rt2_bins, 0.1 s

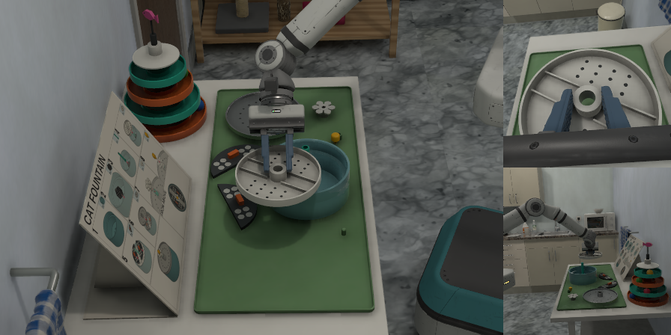R 461 636 172, -32 73 -60, 92 40 0, 34. Camera -81 1809 1241, 35 -69 -64, -91 -42 -5

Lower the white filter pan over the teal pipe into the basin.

0 127 114 130 128 128 142 255
